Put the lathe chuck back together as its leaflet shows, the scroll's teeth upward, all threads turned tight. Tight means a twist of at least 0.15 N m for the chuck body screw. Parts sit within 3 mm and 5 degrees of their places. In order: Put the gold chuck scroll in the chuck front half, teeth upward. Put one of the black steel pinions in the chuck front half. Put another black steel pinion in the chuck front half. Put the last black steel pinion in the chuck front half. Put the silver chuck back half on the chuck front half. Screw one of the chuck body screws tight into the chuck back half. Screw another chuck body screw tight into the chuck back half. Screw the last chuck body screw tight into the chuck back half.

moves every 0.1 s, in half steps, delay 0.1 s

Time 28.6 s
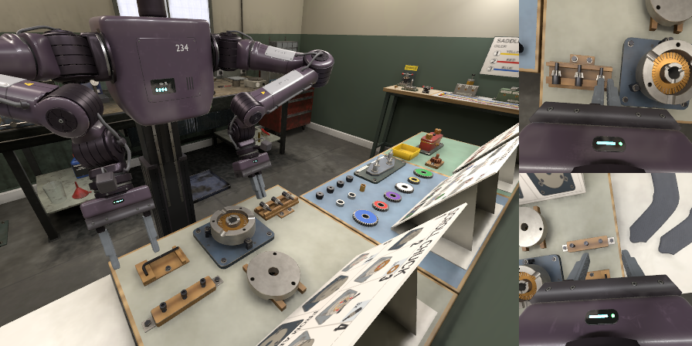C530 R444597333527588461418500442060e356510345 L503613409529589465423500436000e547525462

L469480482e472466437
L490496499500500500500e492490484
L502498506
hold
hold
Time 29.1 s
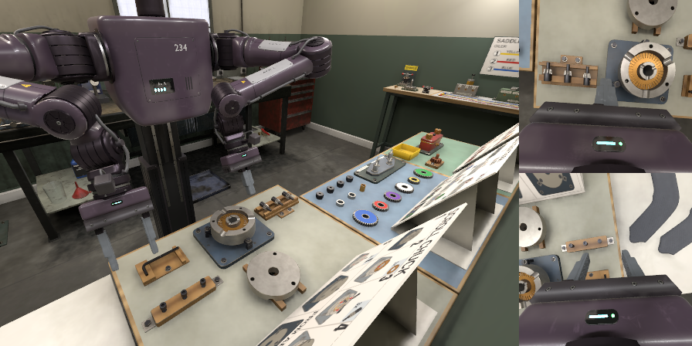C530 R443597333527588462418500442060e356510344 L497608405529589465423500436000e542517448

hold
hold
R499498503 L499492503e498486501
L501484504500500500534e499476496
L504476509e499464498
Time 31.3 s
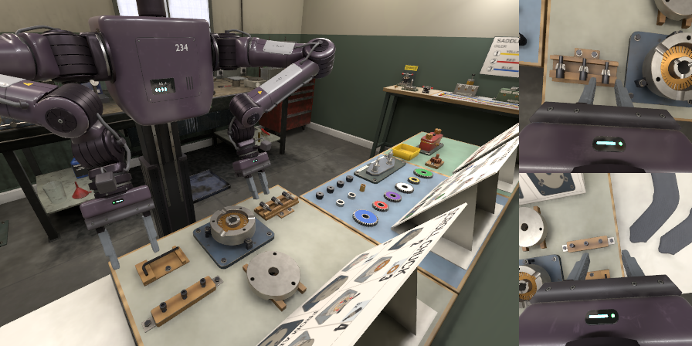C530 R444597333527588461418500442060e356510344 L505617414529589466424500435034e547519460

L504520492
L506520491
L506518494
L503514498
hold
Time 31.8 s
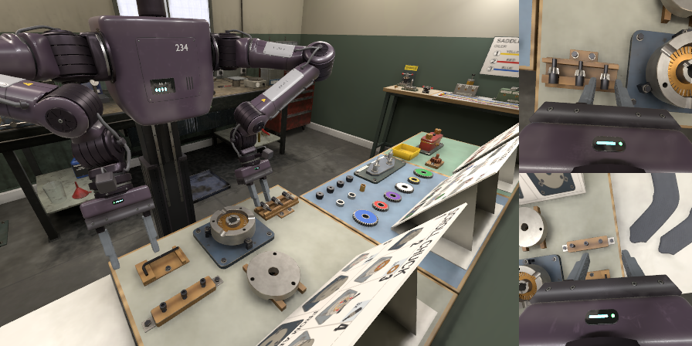C530 R444597333527588462418500442060e356510344 L506622412529589466423500436034e547521461

L501500502
hold
L498500501499502498466
L498500501
hold
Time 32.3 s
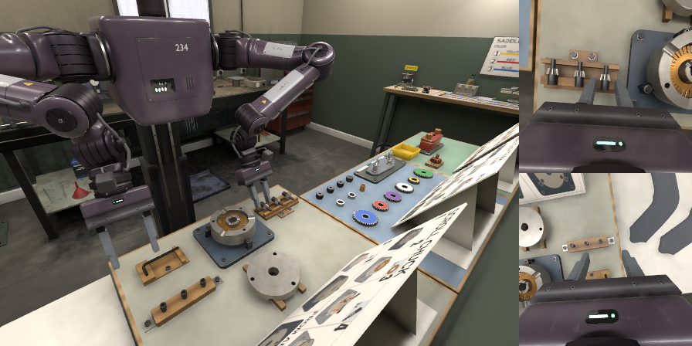C530 R444597333527588461418500442060e356510344 L506623412529589465423500436034e547521461

hold
hold
hold
hold
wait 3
L499490503
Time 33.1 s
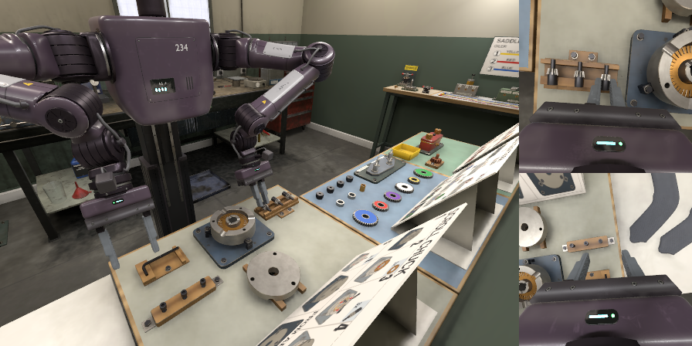C530 R444597333527588461418500442060e356510344 L506623412530589465423500436015e547521461

L498482501
L493468497
L487456494e494480480
L474446486e484474455
L457444476500500500500e469462425
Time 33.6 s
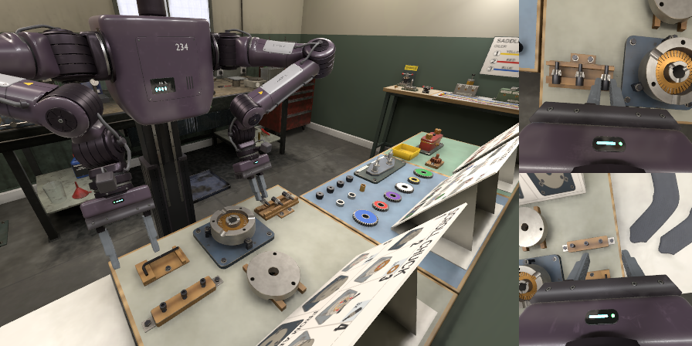C530 R444596333527588461418500443060e356510344 L503613410529589465423500436015e546517456

L441452465500500500500e443438394
L430462456e417424380
L423480453e401436388
L423496453e397446407
L434508462500502500500e408466431
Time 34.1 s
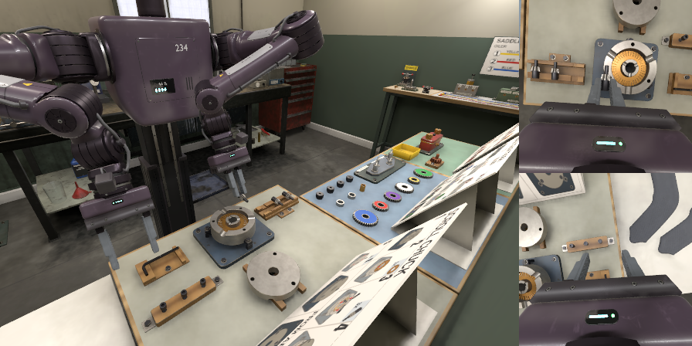C530 R443597333527588462418500443060e356510344 L484606397530589465423501436015e522500427

L451512473e441494458
L469512482498502501500e467510476
L483510492e488512489
hold
hold
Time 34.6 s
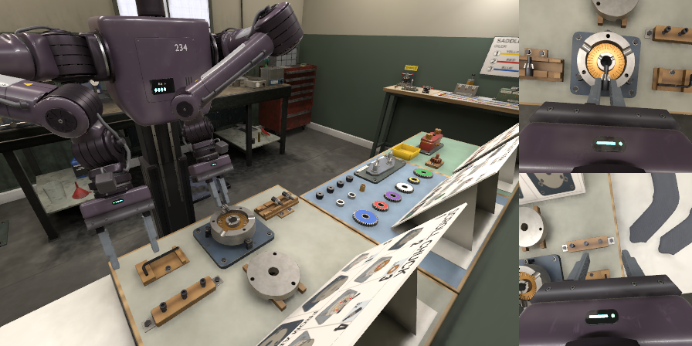C530 R444597333527588462418500442060e356510344 L477609393529589465422500437015e513500420

hold
hold
hold
hold
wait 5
L501506504
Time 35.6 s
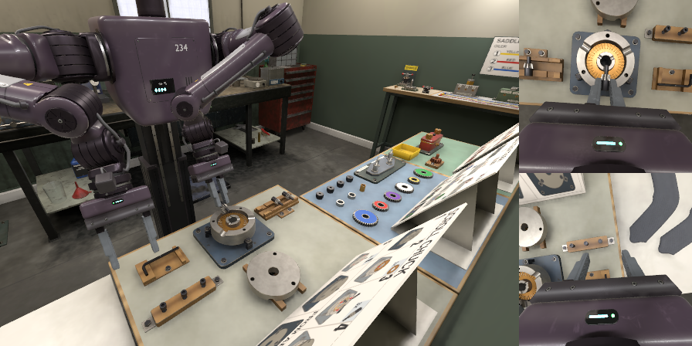C530 R443597333527588462418500442060e356510344 L477608393529589465422500437015e513500420

L502514506500498500500
L502516506
L501514504
L499512503
L499508503500500500511
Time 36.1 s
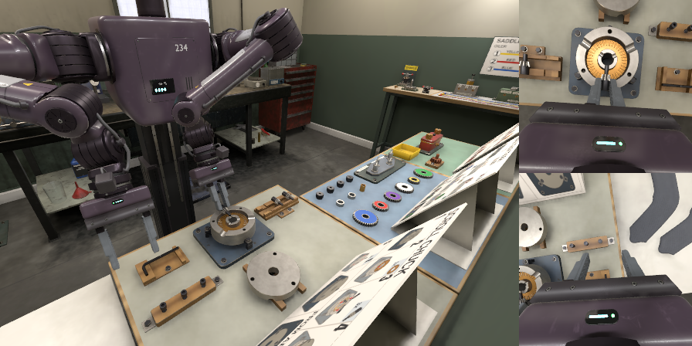C530 R443597333527588462418500442060e356510344 L477613393529589465423501437015e513503419

L499504503
hold
hold
hold
hold
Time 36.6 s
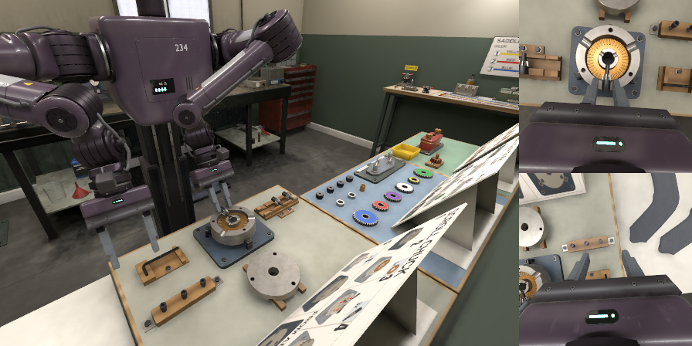C530 R444597333527588461418500442060e356510344 L477613393529589465423501437025e512504419

hold
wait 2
L498494501
L499484503498500501509
L507474507501500502500
L518472517504500502500
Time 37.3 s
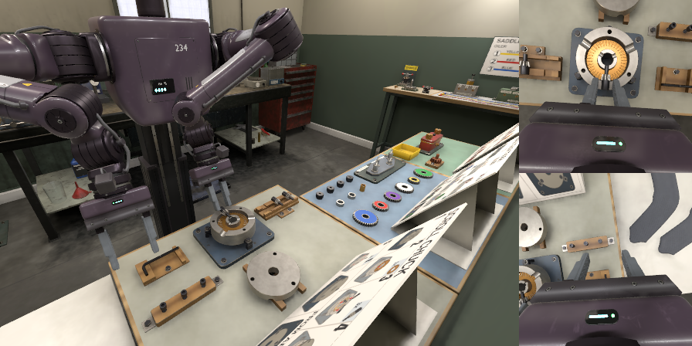C530 R443597333527588462418500443060e356510344 L477611393529589465423500437026e513503419

L539478529509500506500
L556484540512500511500
L568492548516500513500e587476591
L577500557520500516500e586480606
L578502559519500518500e581494621
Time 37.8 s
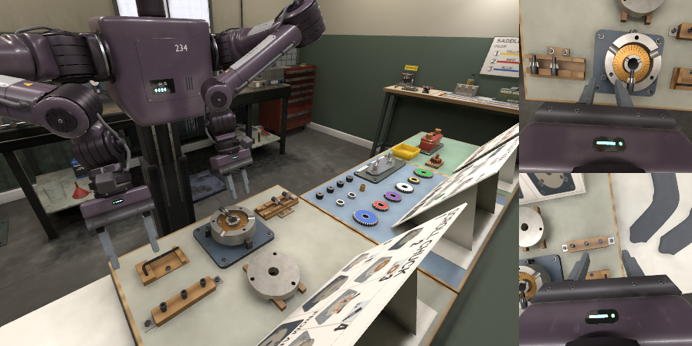C530 R444597333527588462418500442060e356510344 L491607403521595476422501437035e529496435

L575506558518500517500e577524629
L573516555520500516500e563550624
L568526551520500516500e544556605
L555532543517500515500e523550571
L538534532515500512500e513540542
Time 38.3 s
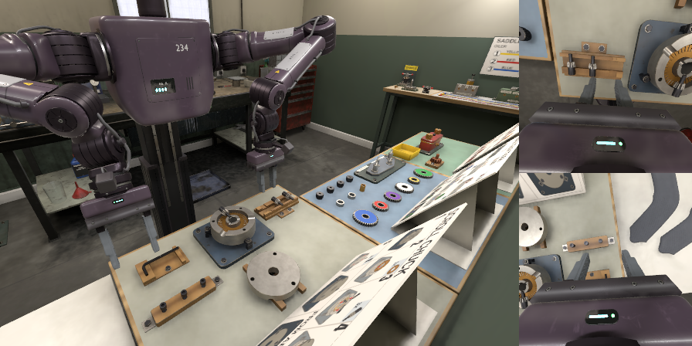C530 R444596334527588461418500442060e356510345 L512612418503600495422499437035e549506471

L523528520509500506500e506532520
L509516511504500502500e503522508
L502506506503500501500e501516502
Le499504496
hold
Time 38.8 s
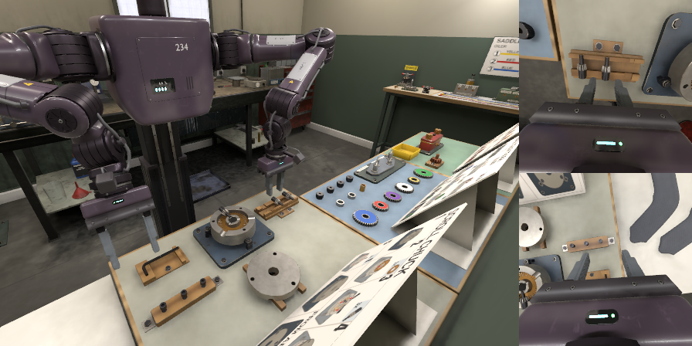C530 R444597333527588462418500442060e356510344 L515617421500600500422500437035e550511475

hold
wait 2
L500498500
L499498498
hold
hold
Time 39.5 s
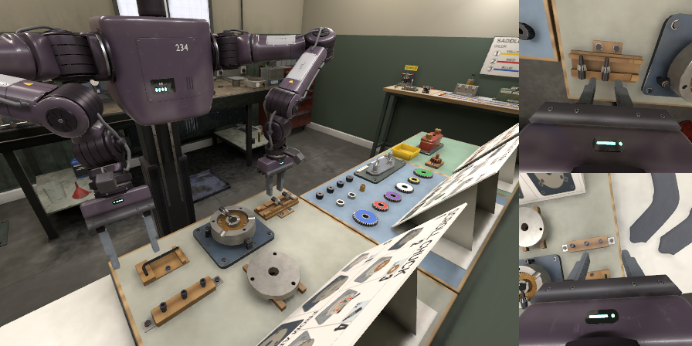C530 R444597333527588461418500442060e356510344 L515616420500600500422500437035e550511474

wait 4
L499508503
L499518503
L499522503
L499524503
L499522503
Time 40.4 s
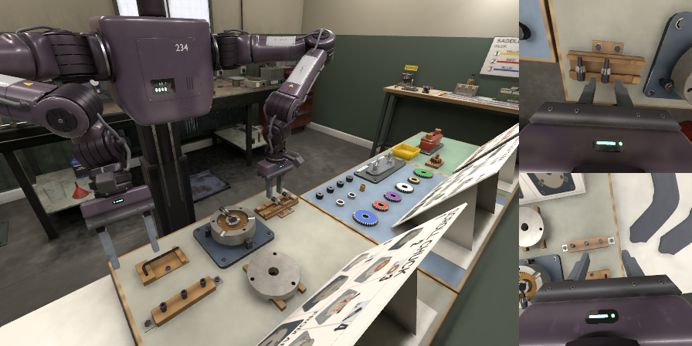C530 R444597333527588461418500442060e356510344 L515620420500600500422500437035e550513473

L499516503
L499508503
hold
hold
L498498501500500500466
hold
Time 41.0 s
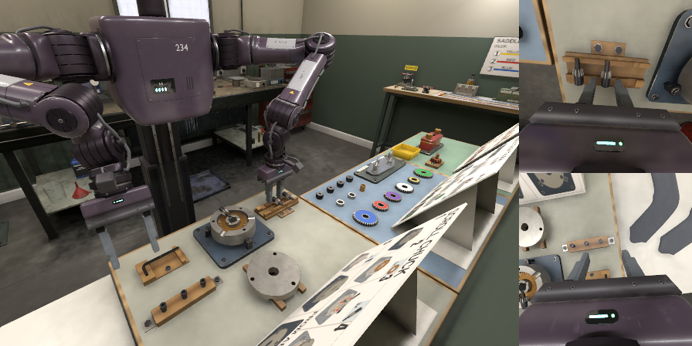C530 R444597333527588461418500442060e356510344 L515624421500600500422500437035e550514473

hold
hold
hold
hold
hold
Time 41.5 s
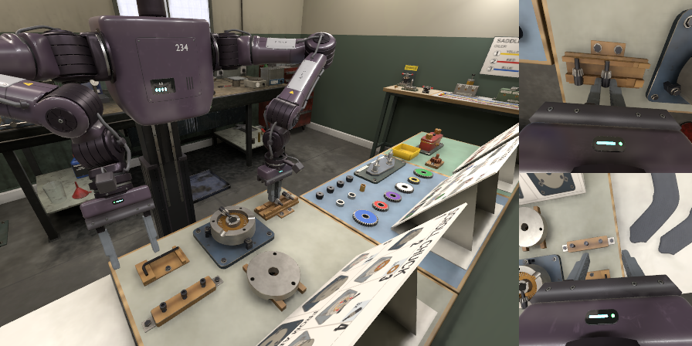C530 R444597333527588461418500442060e356510344 L515623421500600500422500437015e550514472

hold
L499490503
L498480501500498500500
L493466493498488501500
L484456484500474500500
L476452471500456500500
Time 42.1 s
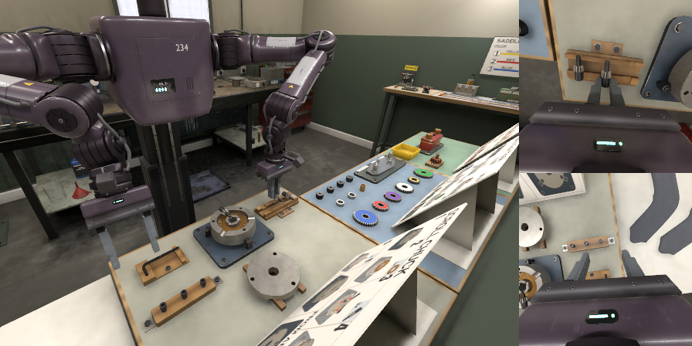C530 R444597334527588461418500442060e356510344 L513617419500600500429500429015e550512472

L467454457500440500500
L461460449500430500500
L458466444500426500500e484492436
L456476441500424500500e477498429
L453484440500424500500e473494427
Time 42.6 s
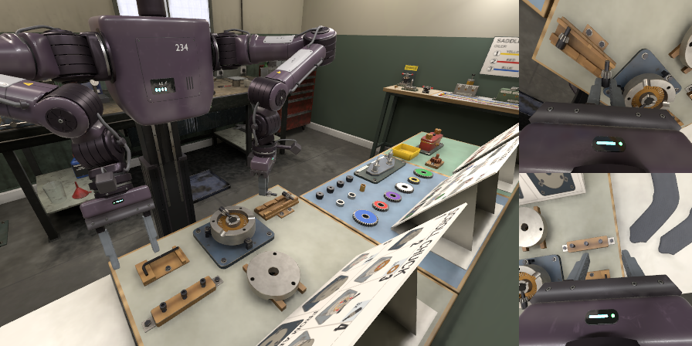C530 R444597333527588461418500442060e356511345 L503607404500600500487500401015e546510457

L452492438498424501500e463492423
L451496437498424501500e460488426
L451500437498424501500e454492427
L452498436500424500500e452500431
L453502437500424500500e451504437
